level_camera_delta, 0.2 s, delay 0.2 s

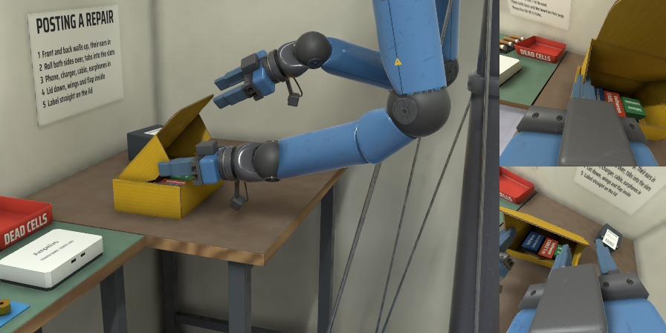R -63 267 1419, -85 44 28, 2 -51 86, 48. L -169 390 1262, -94 15 29, 29 -4 96, 2. Base. Camera 492, 0 29 96, 100 0 0

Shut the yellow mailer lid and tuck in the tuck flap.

R464463477531476465500 L500500500500500501498 B500500500
